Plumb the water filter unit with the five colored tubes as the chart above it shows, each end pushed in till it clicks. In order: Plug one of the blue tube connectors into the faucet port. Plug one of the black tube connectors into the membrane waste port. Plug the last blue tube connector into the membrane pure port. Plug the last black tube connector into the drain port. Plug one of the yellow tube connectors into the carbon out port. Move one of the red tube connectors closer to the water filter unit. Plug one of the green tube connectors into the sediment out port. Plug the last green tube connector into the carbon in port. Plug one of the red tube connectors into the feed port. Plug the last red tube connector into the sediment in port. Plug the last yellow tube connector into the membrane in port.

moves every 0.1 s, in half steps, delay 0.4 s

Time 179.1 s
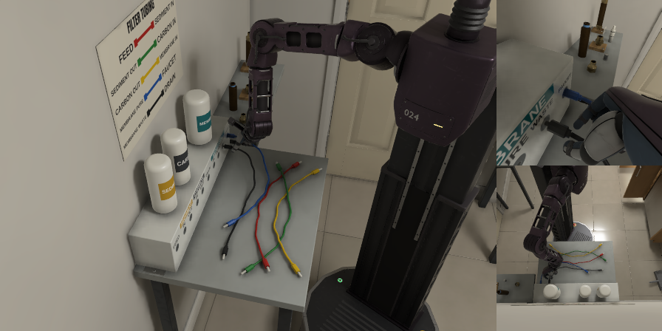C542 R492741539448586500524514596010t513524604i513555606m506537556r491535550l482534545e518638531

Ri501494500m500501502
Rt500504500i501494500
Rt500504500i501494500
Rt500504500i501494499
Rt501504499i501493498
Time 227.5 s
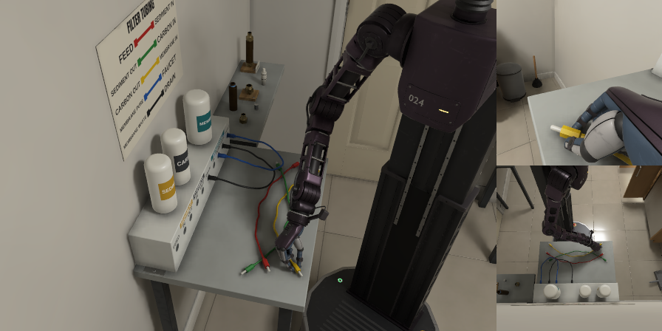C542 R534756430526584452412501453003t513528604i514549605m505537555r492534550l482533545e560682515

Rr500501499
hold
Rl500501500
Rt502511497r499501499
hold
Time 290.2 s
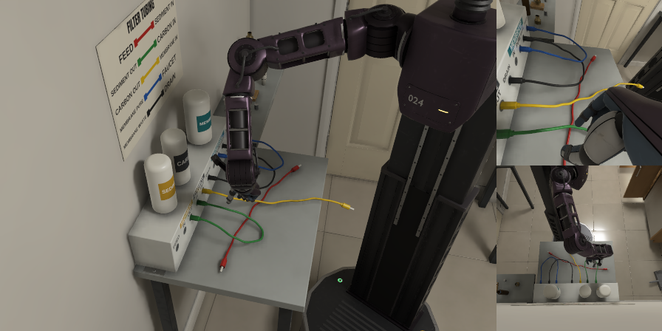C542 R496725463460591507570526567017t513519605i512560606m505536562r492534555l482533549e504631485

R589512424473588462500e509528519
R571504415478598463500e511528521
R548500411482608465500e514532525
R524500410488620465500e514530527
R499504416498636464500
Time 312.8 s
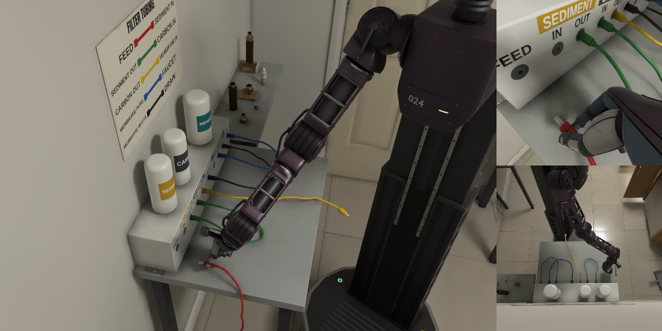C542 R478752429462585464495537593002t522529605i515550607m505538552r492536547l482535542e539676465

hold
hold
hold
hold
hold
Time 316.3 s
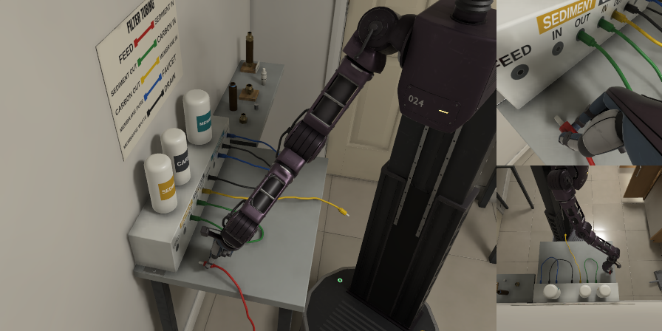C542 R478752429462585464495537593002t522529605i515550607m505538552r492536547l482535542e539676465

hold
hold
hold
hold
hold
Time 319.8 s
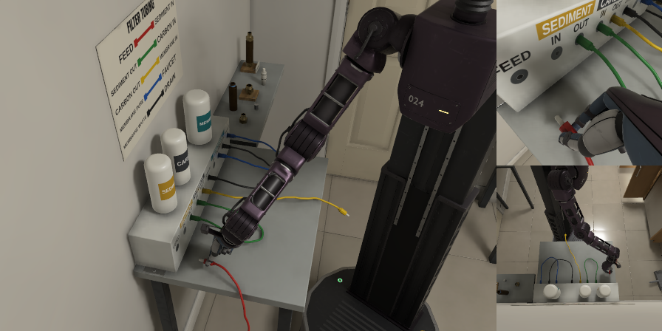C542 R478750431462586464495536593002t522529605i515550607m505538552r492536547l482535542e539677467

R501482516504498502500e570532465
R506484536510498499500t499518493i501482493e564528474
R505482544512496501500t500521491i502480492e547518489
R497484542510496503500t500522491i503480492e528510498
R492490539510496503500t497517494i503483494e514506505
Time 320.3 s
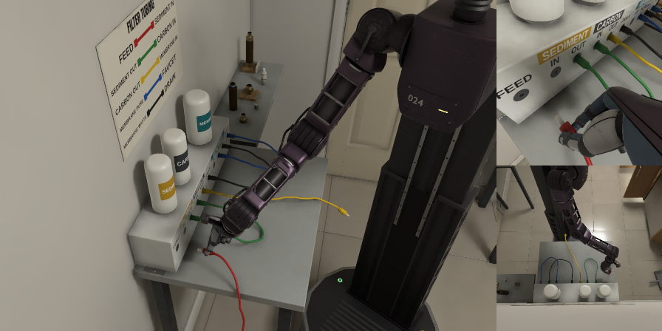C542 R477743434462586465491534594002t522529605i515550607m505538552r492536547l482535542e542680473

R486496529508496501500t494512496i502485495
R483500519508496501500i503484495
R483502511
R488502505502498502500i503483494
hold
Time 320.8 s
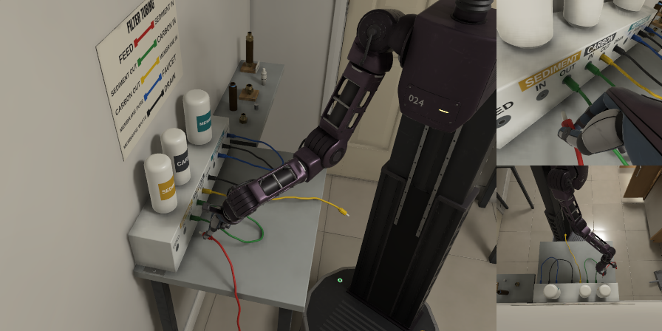C542 R476740445463589472488525596000t526533603i513550607m505538552r492536547l482535542e552685470

R500500500
hold
hold
hold
hold
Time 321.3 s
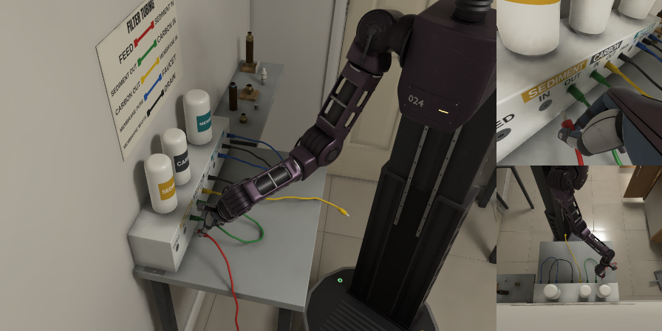C542 R473741447462589474486523596000t526532604i513549607m505538552r492536547l482535542e550684471

hold
hold
hold
hold
hold
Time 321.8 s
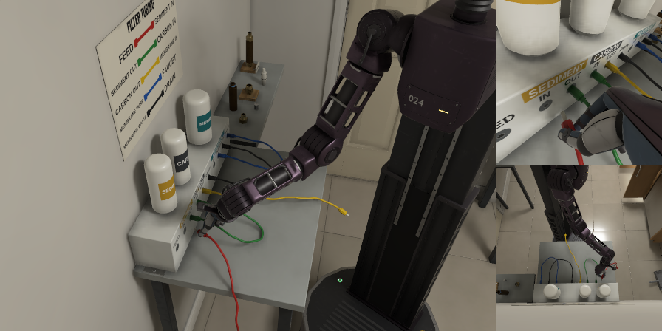C542 R473741447462589474486523596000t526532604i513549607m505538552r492536547l482535542e550684470

hold
Re511500479
Re523498456
Re528496444
Rt495514495i503483494e526492440
Rt494512496i502484495e522486438
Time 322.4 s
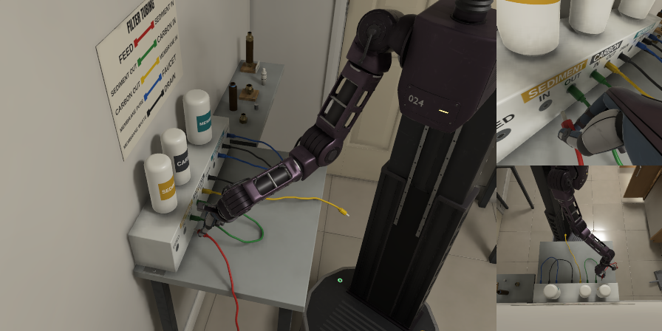C542 R473741447462589474486523596000t526532604i513549607m505538552r492536547l482535542e550684470

Rt495515494i503482493e516480441
R502498500t494512496i503484494e510476441
Re506472441
Rt495513495i503483494e500470446
Re495466448
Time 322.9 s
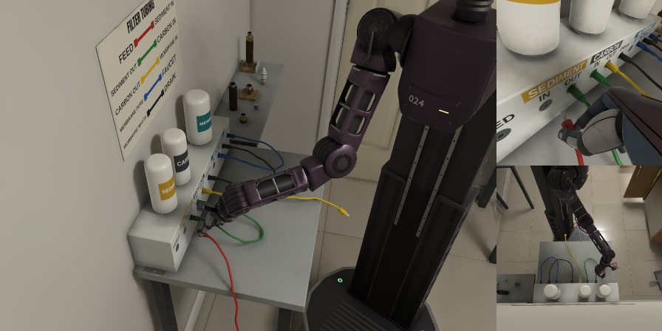C542 R473741447463589473486523596000t526532604i513549607m505538552r492536547l482535542e557681454

Rt494512496i503484495e491464450
Re487460453
Re483460459
Re478458463
Re476458467
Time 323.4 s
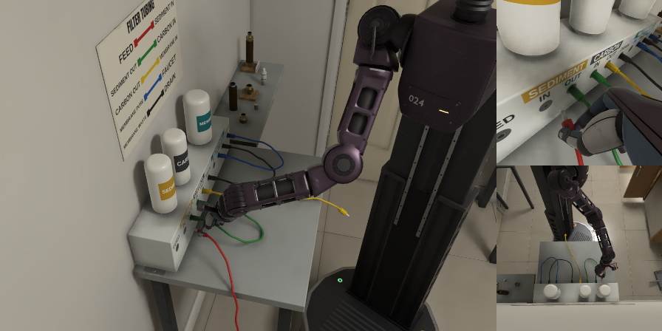C542 R473741447463589473486523596000t526532603i513550607m505538552r492536547l482535542e558675443

Re472456472
Re469458478
Re467458482
Re465460486
Re465462490
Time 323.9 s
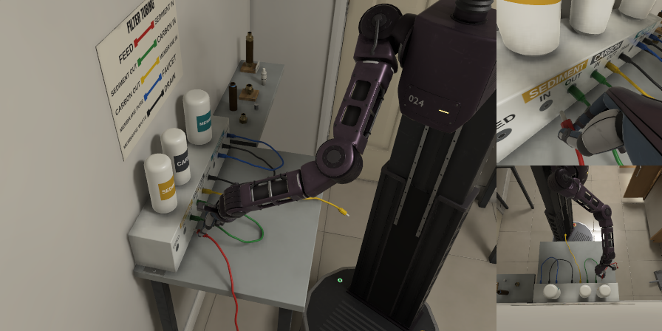C542 R473741447462589473485523596000t526532604i514550607m505538552r492536547l482535542e553664433

R506496504498502500500e469464492
R514490507496506500500e479464489
R523484515492510501500
R533480520488512501500
R536482524488512503500
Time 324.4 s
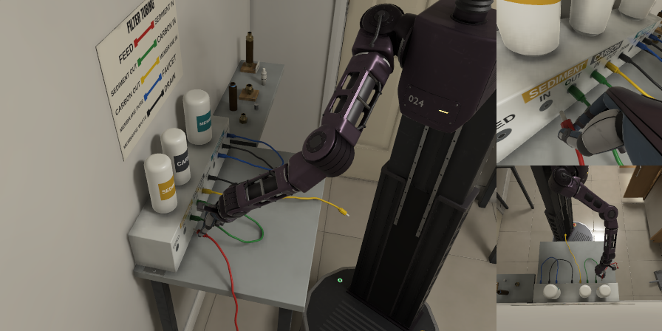C542 R473741447462589473486523596000t526532604i514550607m505538552r492536547l482535542e545654428

R527488520492510503500t495514495i502482493
R523492517494508500500t494512496i502483494e468466506
R521494515496506498500i503485494e492484499
R519494515496506500500i503485495e513502491
R517492513496506502500e533514484
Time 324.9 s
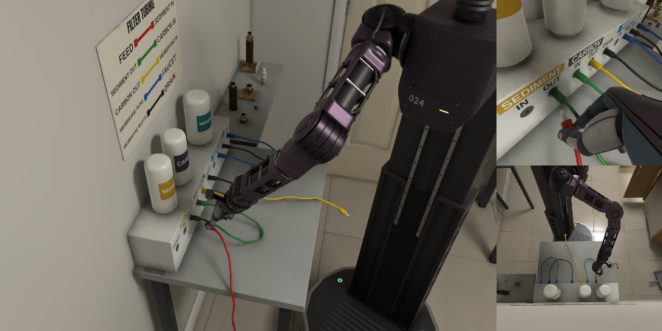C542 R479737451458586470494531595000t526532604i514550607m505538552r492536547l482535542e539641425

R523492517494508502500e539520483
R534490530492512503500e541522483
R543490541490516503500i502483494e537518486
R545490545490516505500e527514490
R543492545490516505500e514508497
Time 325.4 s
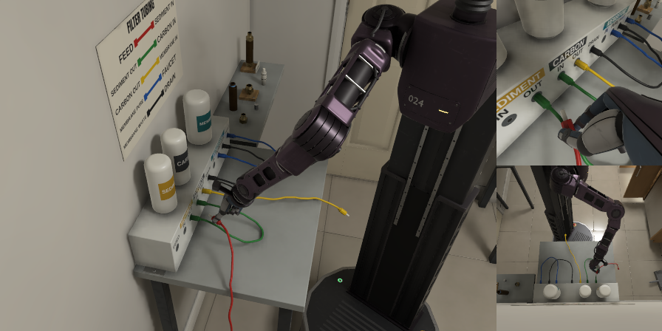C542 R484736454456584469499534594000t526532604i514550607m505538552r492536547l482535542e538638424

R543494547492518505500i503484494e506506500
R543494547492518505500e498504502
R543496547494516502500e492502505
R543498547494516502500e487504509
R543500547494516502500e481504513
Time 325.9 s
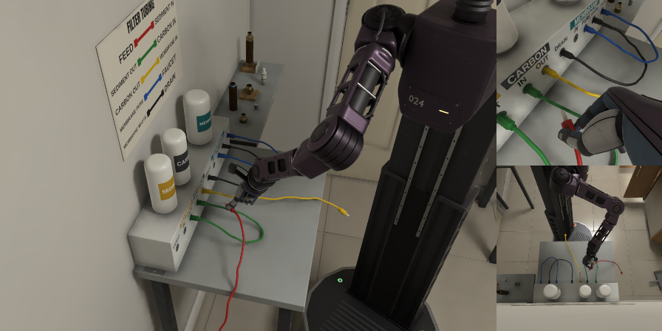C542 R493734465449580468511542590000t525532604i513550607m505538552r492536547l482535542e546642421

R543500547494516502500e477504516
R541498549494516502500e473506520
R539500546496516502500e473506520
R535500540496514502500e483512517
R530500532498510502500e495516512
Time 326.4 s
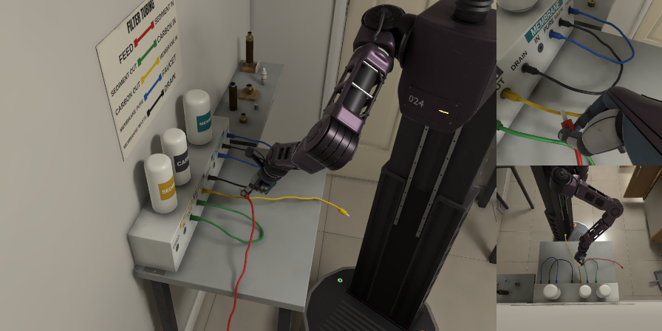C542 R504733477443577472522548585000t525532604i513550607m505538552r492536547l482535542e544644423

R524500525498508502500e501516508
R515500515
R509500507
hold
hold
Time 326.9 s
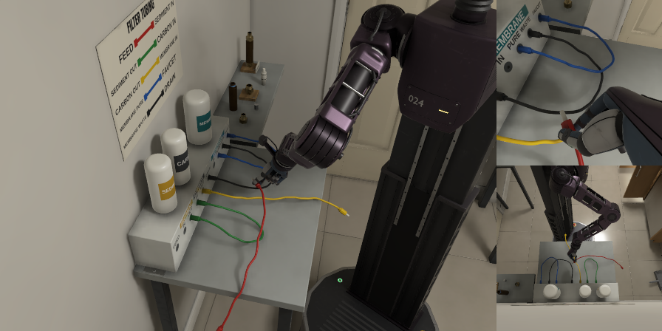C542 R512733487438575476531551580000t525532604i513550607m505538552r492536547l482535542e540646427

hold
hold
hold
R502500498
hold
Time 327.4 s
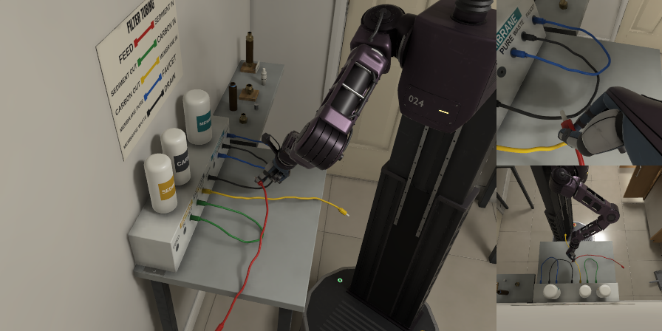C542 R513733489438575477532551580000t525532604i513550607m505538552r492536547l482535542e540648427

hold
hold
R512502507502504498500
R523502517504506498500e508510501
R534504526506510496500e518518501
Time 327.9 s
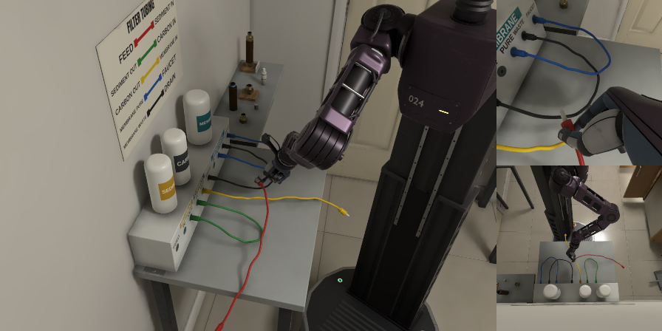C542 R513734489438575477532551580000t525532604i513550607m505538552r492536547l482535542e540648427

R540506529508512493500e520520501
R548508533509512491500e520524503
R552510537509514489500e520526505
R555510539509516489500e518526507
R555512541509516489500e519528509
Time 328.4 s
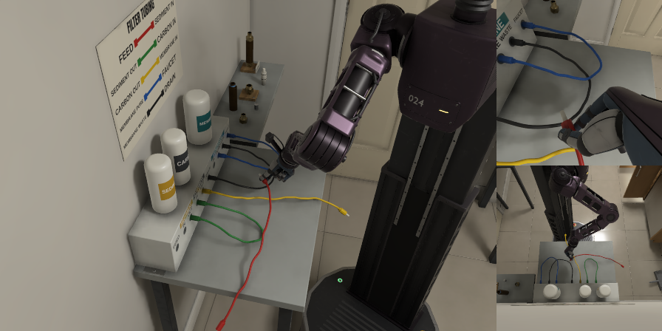C542 R518734493438577482537548579000t525532604i513550607m505538552r492536547l482535542e542649428

R553514539507514490500e519530513
R550518537507514490500e517530515
R550524535507516490500e515530517
R546532531507514490500e515532519
R533544522505510492500e516532523
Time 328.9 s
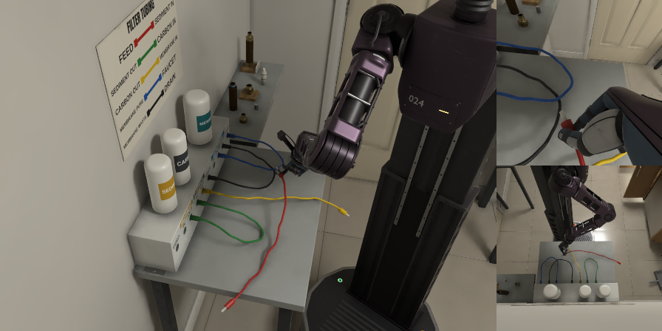C542 R532738504445583497552537577000t525532604i513550607m505538552r492536547l482535542e548658429

R523556515504508494500e514532525
R512554507502506496500e510528523
R506544502t496515494i503482493
R504532500t495513496i503484495
R504522498t494512496
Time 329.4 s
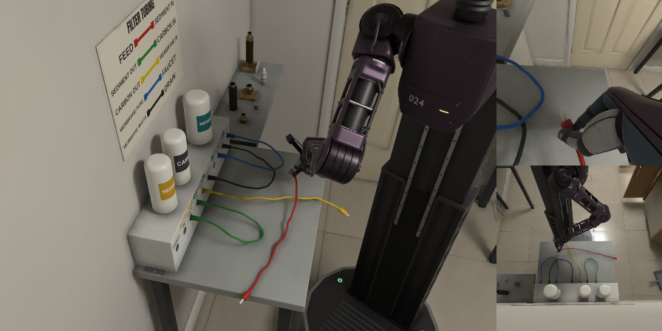C542 R542746511451587507562529573000t525532604i513550607m505538552r492536547l482535542e552664433

R502512498
Ri501483494
hold
hold
hold
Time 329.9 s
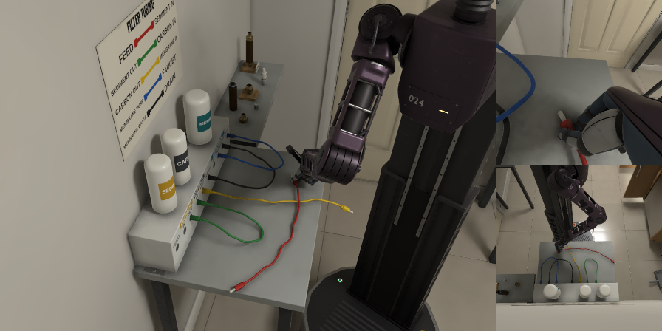C542 R543756511453588508564528572000t526532604i515550607m505538552r492536547l482535542e554669438

Rt495511496i502486495
Rt498505499i501494499
Rt500499500i500501500
Rt500498500i500503500
Rt500496500i500504500
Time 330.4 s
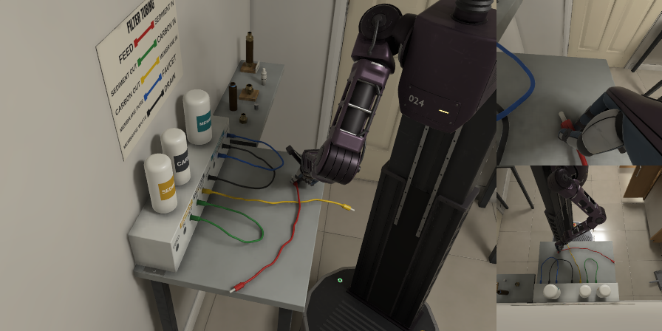C542 R543756511453588508564528572000t525531604i513549607m505538552r492536547l482535542e553670438

Rt494488500i499515498m500499503r500500501l500499501
Rt490485500i499517496m500499506r500498505l500498504
Rt489490500i499518495m500499504r500499503l500499503
Rt493498500i500514496m500500506r500498505l500500504
Rt496502500m500500505r500500503l501499503
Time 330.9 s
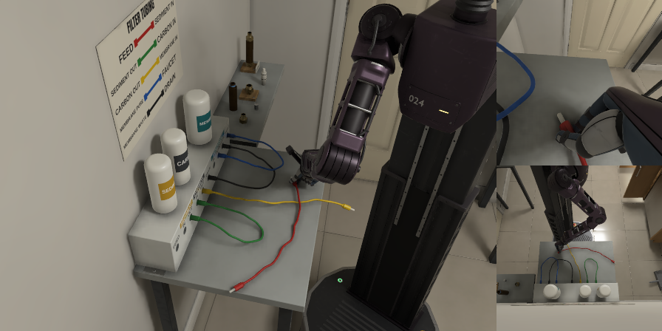C542 R543756511453588508564528572004t526527604i513550607m505538552r492536547l482535542e553670438

Rt498502500i500505500l501499503
Ri500501502r500500502l501499502
Ri499499503
Ri499498503l500500501
Ri499497502r500499501
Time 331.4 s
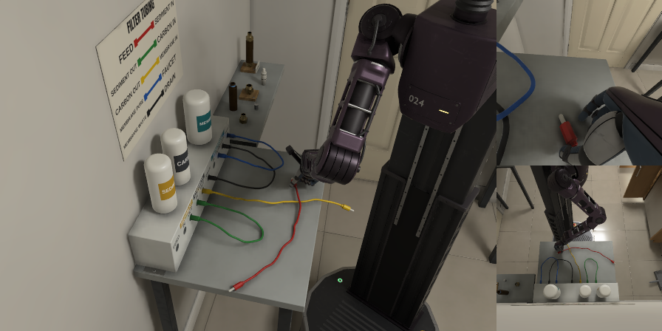C542 R543756511453588508564528572023t514517604i513568601m505536561r492535553l482533548e553670438

Ri499497502
Ri500497501
Ri500497501
Ri500497500
hold
Ri500498500
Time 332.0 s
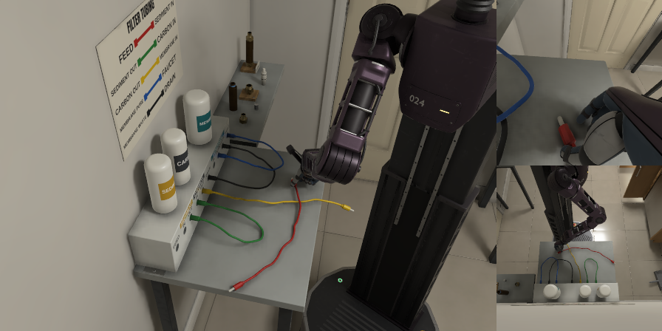C542 R543756512453588509564527572020t513518604i512564605m505536562r492534555l482533550e553669438

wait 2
R500504498
hold
R498496496
R498484494500498500500i499502500
R497464492502492502500e505482478
R497446484502486502500i500501500e510474467
R496436476504476502500e523468458
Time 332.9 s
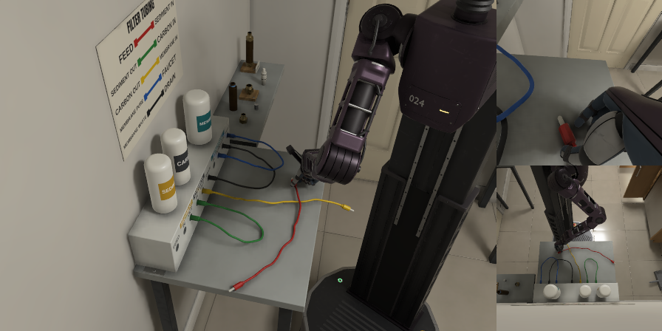C542 R543756512453588508564527572017t513518604i513559605m505536562r492533555l482533550e553669438

R496442474504474504500e531472460
R497466482504482504500
R500488494
hold
hold
